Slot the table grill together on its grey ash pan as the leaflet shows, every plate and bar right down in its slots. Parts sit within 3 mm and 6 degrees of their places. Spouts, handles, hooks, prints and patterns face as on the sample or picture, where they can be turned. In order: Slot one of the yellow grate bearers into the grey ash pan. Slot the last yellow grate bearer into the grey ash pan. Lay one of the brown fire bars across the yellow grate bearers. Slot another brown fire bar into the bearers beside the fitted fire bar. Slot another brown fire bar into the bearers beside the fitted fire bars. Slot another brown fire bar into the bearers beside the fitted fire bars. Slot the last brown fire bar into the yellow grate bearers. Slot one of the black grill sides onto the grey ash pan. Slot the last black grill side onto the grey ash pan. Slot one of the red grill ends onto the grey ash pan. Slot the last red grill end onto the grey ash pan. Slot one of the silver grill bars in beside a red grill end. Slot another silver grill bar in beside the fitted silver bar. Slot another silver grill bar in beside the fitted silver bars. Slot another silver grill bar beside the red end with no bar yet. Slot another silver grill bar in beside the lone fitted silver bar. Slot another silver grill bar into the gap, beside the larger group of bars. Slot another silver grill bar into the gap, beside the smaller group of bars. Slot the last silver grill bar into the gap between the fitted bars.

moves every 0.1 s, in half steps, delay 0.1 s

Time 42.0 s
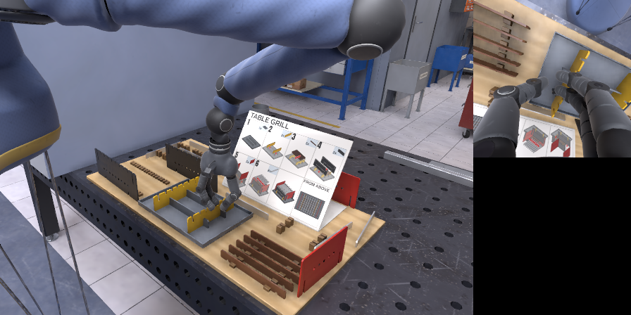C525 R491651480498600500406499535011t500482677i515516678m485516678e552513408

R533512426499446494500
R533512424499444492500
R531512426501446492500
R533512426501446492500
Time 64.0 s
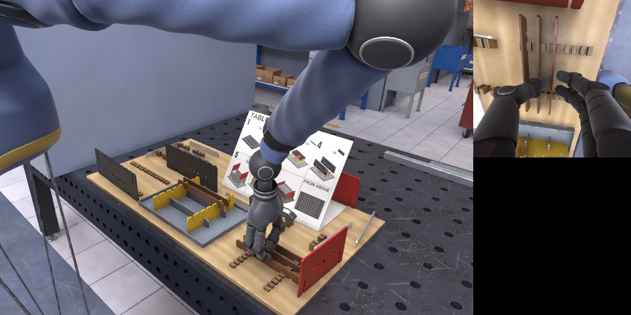C525 R524662445507600507433510427012t500482677i515517678m485517679e543506360

hold
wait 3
R500500500
hold
hold
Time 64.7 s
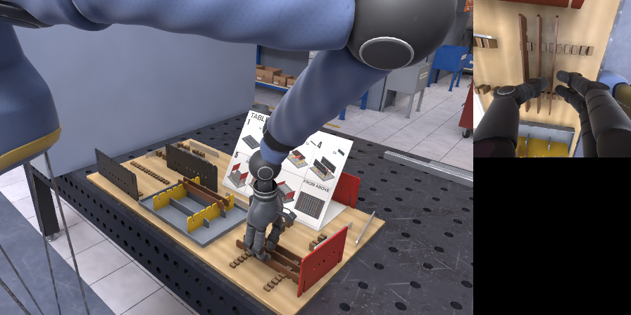C525 R524662446507600507433510427012t500482677i515517678m485517679e543506360

hold
R498510500
R498522500
R498526498
R498522498
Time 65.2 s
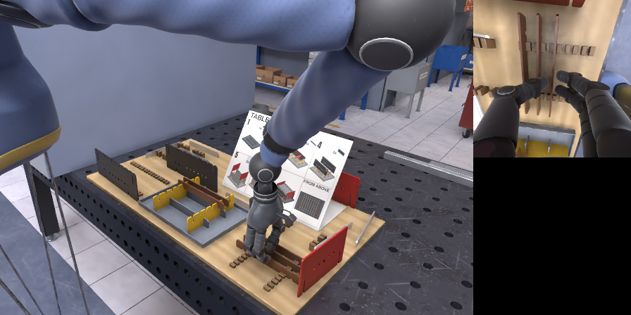C525 R524665446507600507433510427012t500482677i515517678m485517679e543507362

R496514497
R498506500
R498502500
hold
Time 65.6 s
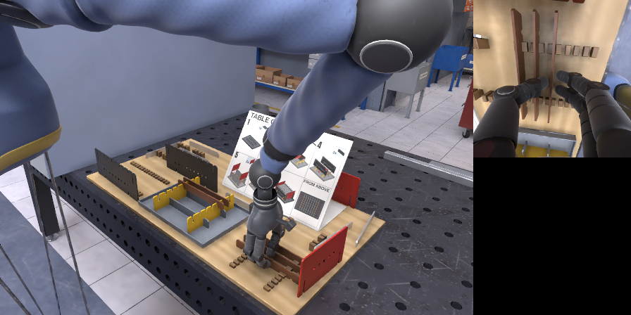C525 R524668445507600507433510426012t500482677i515517678m485517679e544508363

hold
R498502500t500505500i500496500m500495500
Ri500495500m500494500
R496502499t500505500i500495500m500494500
R496502497t500505500i500495500m500494500
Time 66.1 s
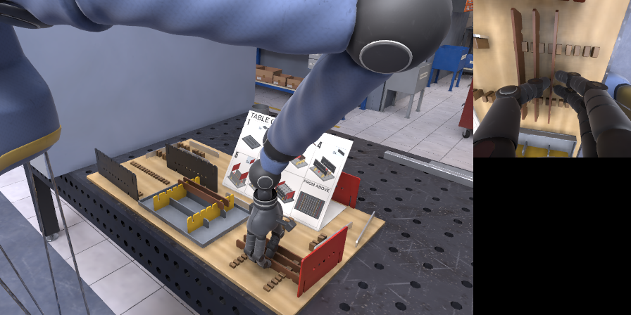C525 R524668446507600507433510427005t500486677i515513678m485513679e544508364

R498504498t500505500i500495500m500495500
Rt500502499i500499499m500498499
Rt500505497i500497498m500495497
R498500500t500510495i500494497m500492496
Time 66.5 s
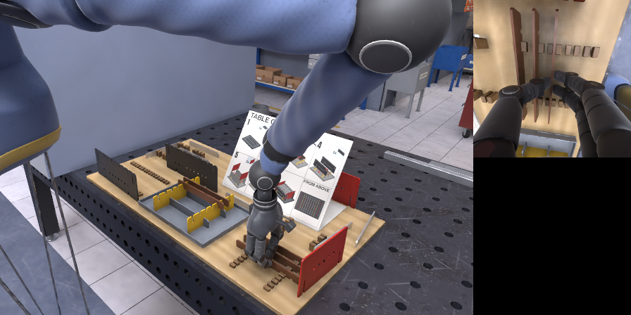C525 R524669445507600507433510426001t500487677i515511678m485510679e544509364

R498498500t500512494i500491496m500490495
R498494500
R496478501t500511495m500490496
R493460505
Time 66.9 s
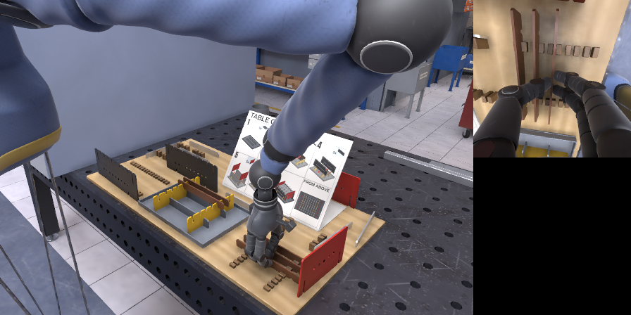C525 R524668445507600507433510426000t500489676i515510678m485510678e544508364

R476452522
R458452542
R444458557
R436464568e519514566
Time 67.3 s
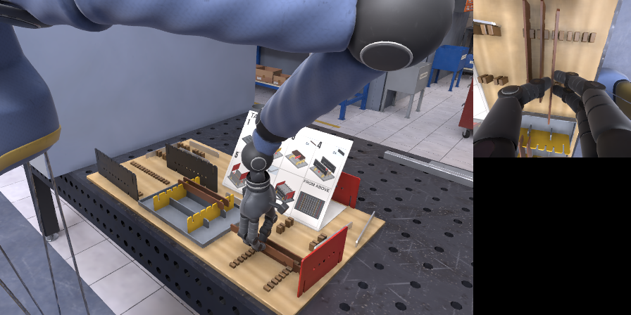C525 R518658452507599507433510427000t500489676i515510678m485510678e544507363

R433466570498500502500e521510581
R426462577
R428470575
R429480571498500502500
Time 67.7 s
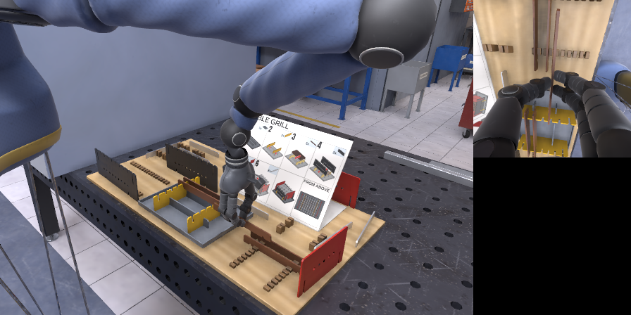C525 R504650468507600506433509427000t500489676i515510678m485510678e549510381

R431488572498500502500
R429494573498500502500
R428496575e500512622
R429496573498500502500e494508621
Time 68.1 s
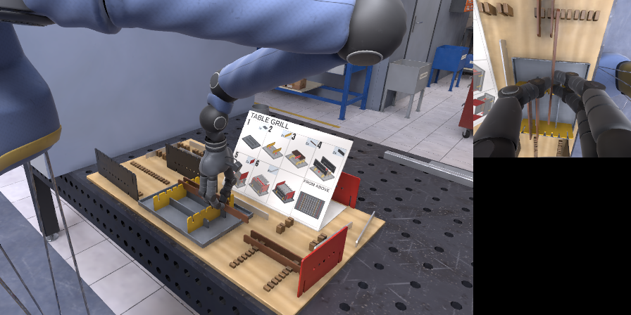C525 R489648485506600505433508427000t500489676i515510678m485510678e551515407

R429496573e489510616
R429496571e484512609
R436498564e482512594
R447500552e483506574
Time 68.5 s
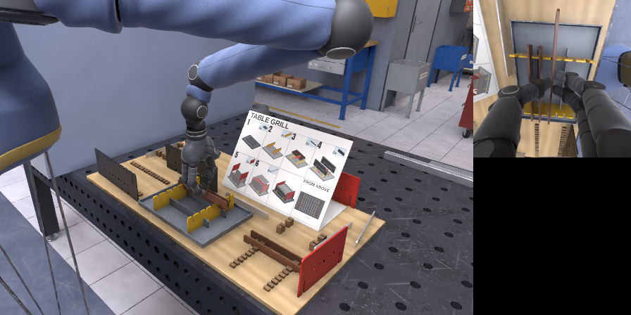C525 R474647501505600504432506427000t500489676i515510678m485510678e549518436

R464510534e488508547
R481518519e494508521
R493516505
R496510499
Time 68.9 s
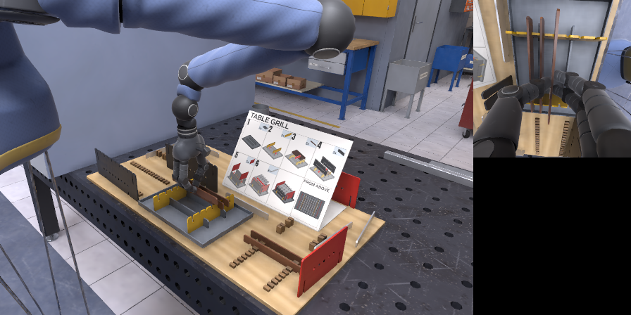C525 R468650508505600504432506427000t500489676i515510678m485510678e545521450

R496506497
R498502500
hold
R498500500
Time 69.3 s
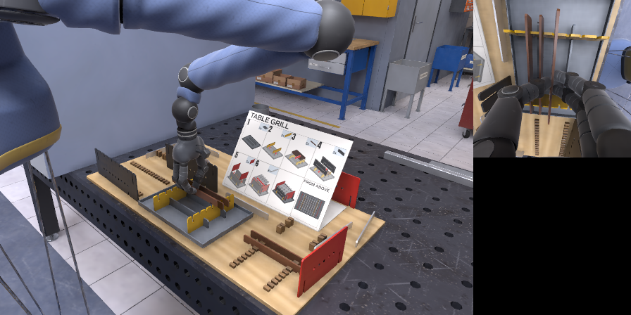C525 R468651508505600504433506426000t500489676i515510678m485510678e545522450

hold
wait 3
R496502499502498500500
R498508498502498498500
R498514498502498498500
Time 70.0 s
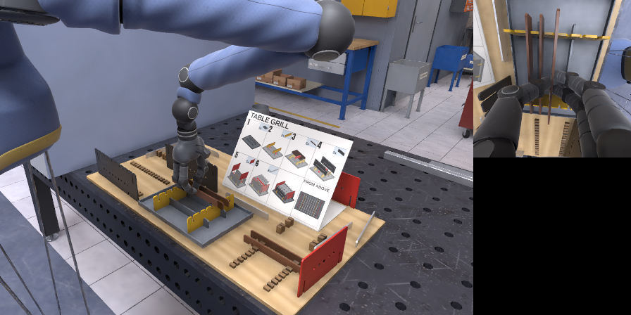C525 R467652508505600505433507426000t500489676i515510678m485510678e545522450

R496518499
R496520499
R498518500
R498512498
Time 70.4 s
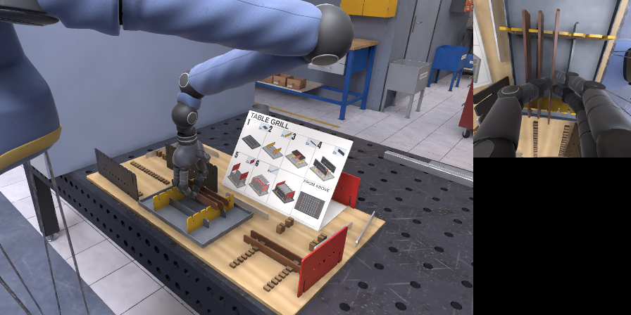C525 R468656508505600506434508426000t500489676i515510678m485510678e544525450

R498506498
hold
R496502499
hold
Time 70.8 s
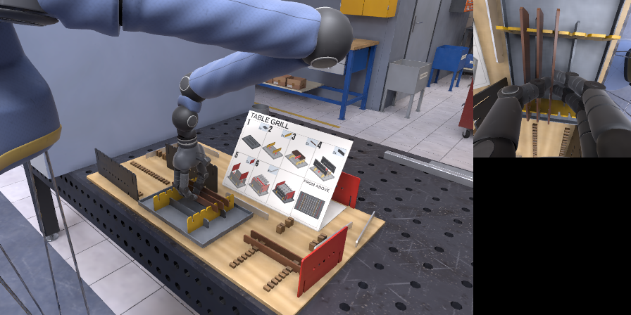C525 R468657508505600506434508426000t500489676i515510678m485510678e544526450

hold
hold
hold
Rt500505498i500496499m500495498
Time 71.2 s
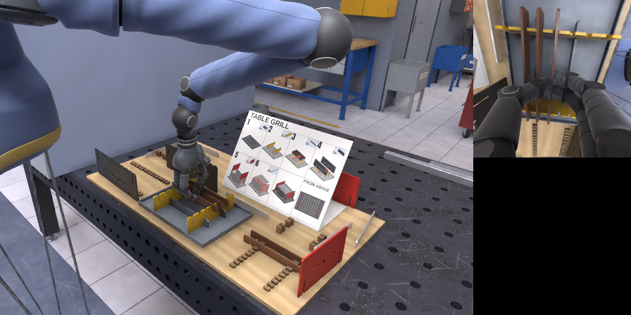C525 R468658508505600506434508426000t500489676i515510678m485510678e544526450

R496498497t500501500i500499500m500499500
Rt500499500i500502500m500502500
R497494495t500498500i500503500m500503500
R497478495t500496500i500504500m500504500
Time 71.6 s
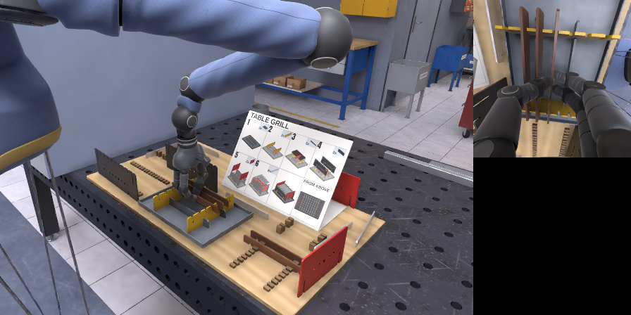C525 R467658508505600506434508426001t500487677i515511678m485510679e544526450

R499462494t500497499m500504500
R515458482m500505500e516462466
R534466467i500502500m500503500e521464439
R555484450t500499500e524474405
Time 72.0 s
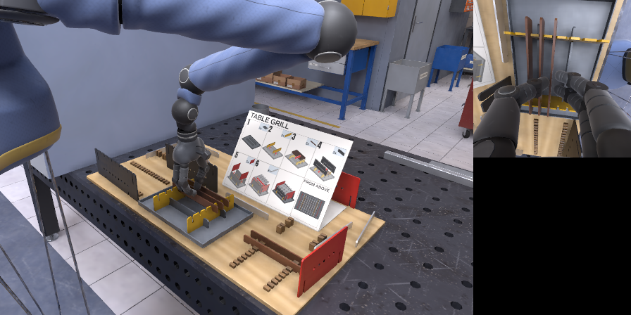C525 R469651506505600506434508426009t500483676i515515678m485515678e546521446

R568506434
R573514431i500501500
R572512433500502498500
R572512433
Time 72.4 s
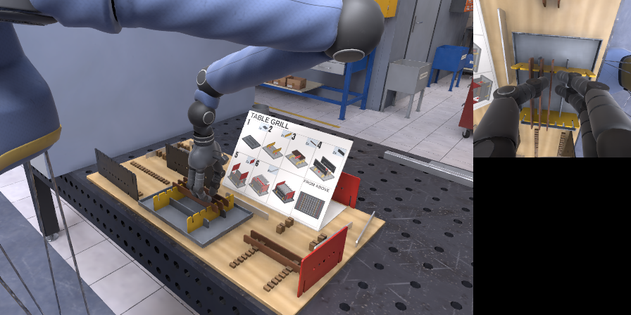C525 R483650493505600506434508426011t500483676i515516678m485516678e551517423

R570514433
R570516433e497478384
R572516433502500498500e491476383
R574514435e486476388
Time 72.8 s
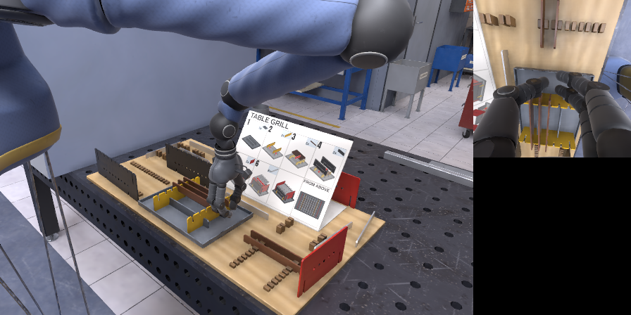C525 R500653478506600506433508426011t500483676i515516678m485516678e551514398

R573514431
R572514433
R570514435502500498500
R565512442
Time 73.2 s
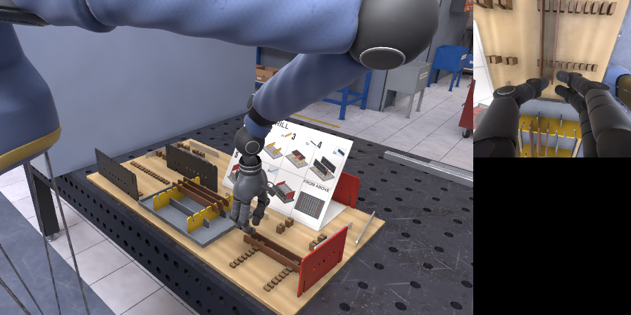C525 R516656463506600506433509426011t500483676i515516678m485516678e547510375

R551512452
R534518467
R517522485
R505518495
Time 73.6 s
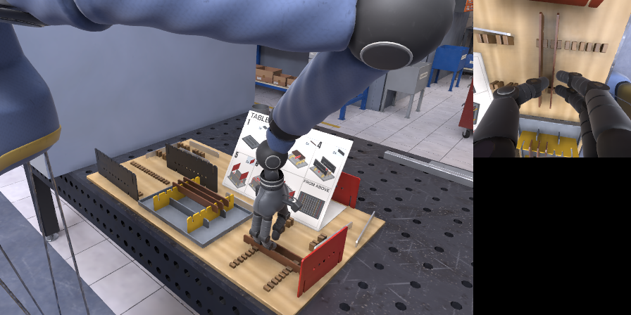C525 R528659452507599508433510426011t500483676i515516678m485516678e544507363

R498512498
hold
R496502499
hold
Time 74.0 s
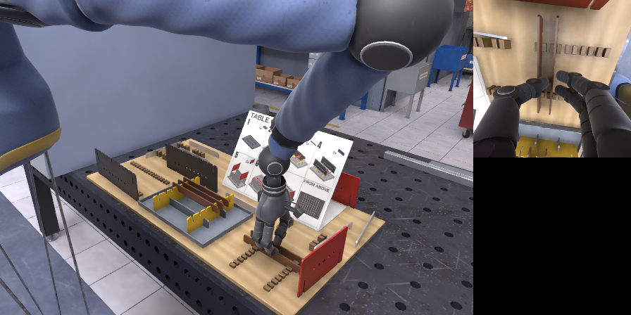C525 R529662451507599507433510426011t500483676i515516678m485516678e544507363

hold
hold
R498512498500502500500
R498522498
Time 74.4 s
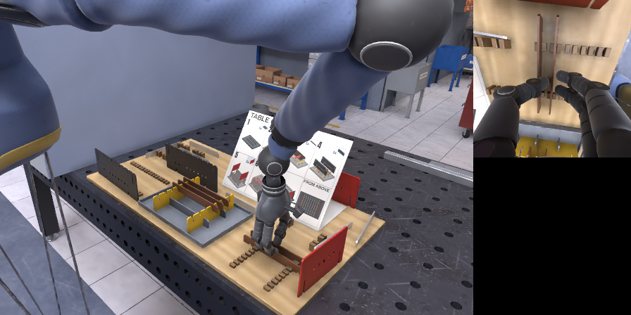C525 R529663452507599507433510426011t500483676i515516678m485516678e544508364

R498524498
R498522498
R498514498
R496506499
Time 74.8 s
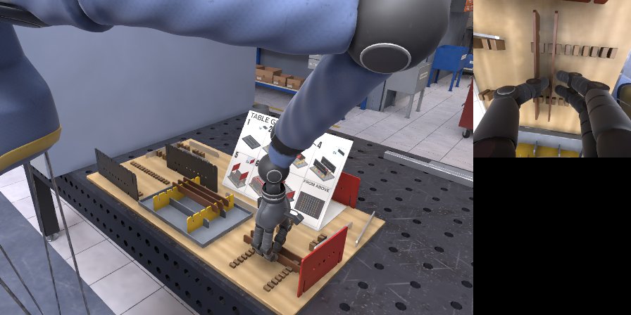C525 R529668451507600507433510427011t500483676i515516678m485516678e545509367

R496502499
hold
hold
R498502500t500504501i500495500m500494500
hold
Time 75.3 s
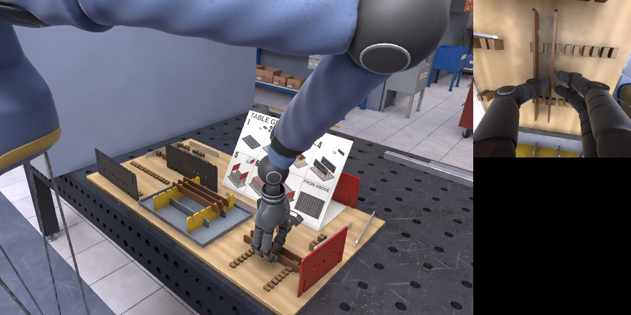C525 R529668451507599507433510427011t500483676i515516678m485516678e545509367

R496502499t500505500i500495500m500494500
R496502497t500506500i500495500m500494500
R498504498t500501500i500495500
Rt500503499i500499500m500497499
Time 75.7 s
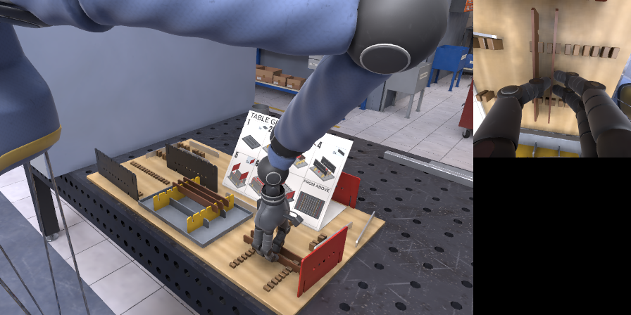C525 R529669451507599507433510427001t500487677i515511678m485510679e545509367

Rt500507496i500496498m500494497
R498500500t500512494i500494496m500492495
R498498500t500513494i500492496m500491495
R498494500m500490496
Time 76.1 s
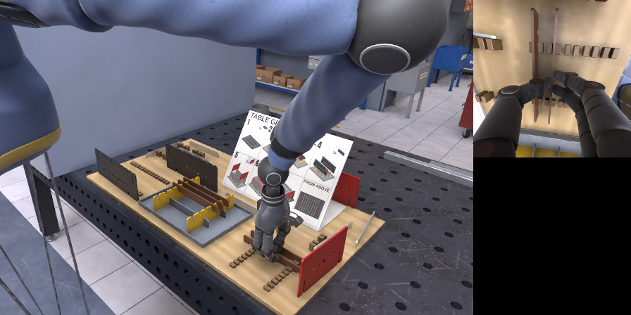C525 R529669451507600507433510427000t500488676i515510678m485510678e545509368

R498478500m500490496
R493460503i500492497
R472448520
R452446534
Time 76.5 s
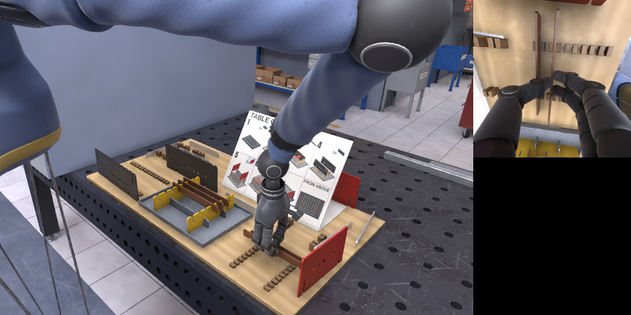C525 R529664452507599507433510427000t500488676i515510678m485510678e545508365

R437448546
R430450553
R426454554498500502500
R426458554e517506566
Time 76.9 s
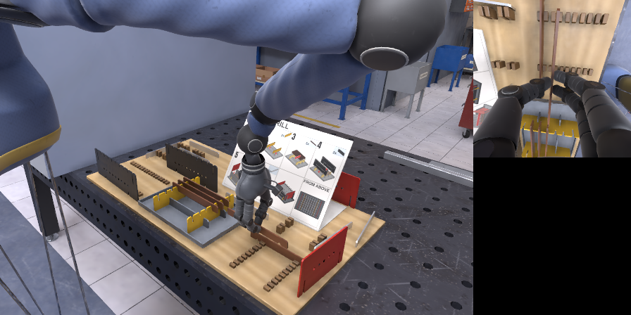C525 R515651463507599508433510427000t500488676i515510678m485510678e546509371

R421474558e518508586
R419492561500500502500e515512602
R416500563e512516610
R417500561498500502500e507520613
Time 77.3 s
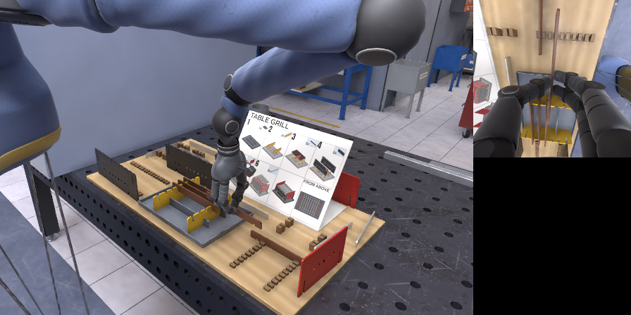C525 R498647477506600507432509427000t500488676i515510678m485510678e550512391

R415502561e502518618
R417502561498500502500e499516615
R417498561e491516616
R417500559500498502500e483516613
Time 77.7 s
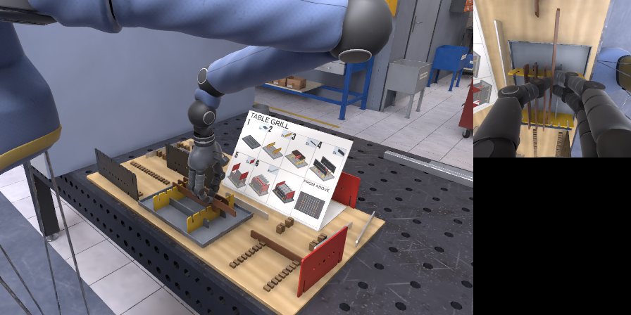C525 R480647491505600506432507427000t500488676i515510678m485510678e551516420

R426500554500498502500e481512598
R438502544e480512580
R459512528e483510552
R478520512
